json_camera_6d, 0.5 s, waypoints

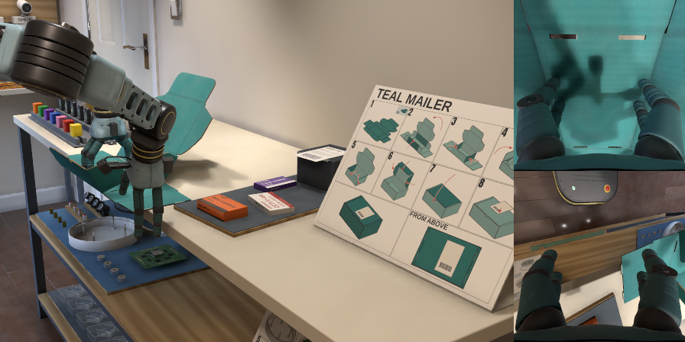R -234 77 1286, -21 80 56, -38 -60 71, 112, tips 19 -66 131, 19 66 131, -19 66 131, -19 -66 131. L -367 -7 1614, 0 96 28, 83 -16 54, 106, tips 18 61 131, 19 -61 131, -19 -61 131, -19 61 131. Base. Camera 1275, -1 -96 -28
{"right": {"position": [-0.234, 0.077, 1.286], "rotation": [-0.904, 0.066, -0.423, -0.375, -0.597, 0.709], "gripper": 0.112, "thumb": [0.019, -0.066, 0.131], "index": [0.019, 0.066, 0.131], "middle": [-0.019, 0.066, 0.131], "ring": [-0.019, -0.066, 0.131]}, "left": {"position": [-0.367, -0.007, 1.614], "rotation": [-0.559, -0.228, 0.797, 0.829, -0.159, 0.536], "gripper": 0.106, "thumb": [0.018, 0.061, 0.131], "index": [0.019, -0.061, 0.131], "middle": [-0.019, -0.061, 0.131], "ring": [-0.019, 0.061, 0.131]}, "base": [0.000, 0.000, 0.000]}

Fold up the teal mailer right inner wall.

{"right": {"position": [-0.227, 0.120, 1.271], "rotation": [-0.916, 0.023, -0.400, -0.311, -0.670, 0.674], "gripper": 0.112, "thumb": [0.019, -0.066, 0.131], "index": [0.019, 0.066, 0.131], "middle": [-0.019, 0.067, 0.130], "ring": [-0.019, -0.066, 0.131]}, "left": {"position": [-0.367, 0.002, 1.616], "rotation": [-0.554, -0.229, 0.800, 0.832, -0.157, 0.532], "gripper": 0.103, "thumb": [0.019, 0.059, 0.132], "index": [0.019, -0.057, 0.133], "middle": [-0.019, -0.056, 0.133], "ring": [-0.019, 0.057, 0.133]}, "base": [0.000, 0.000, 0.000]}
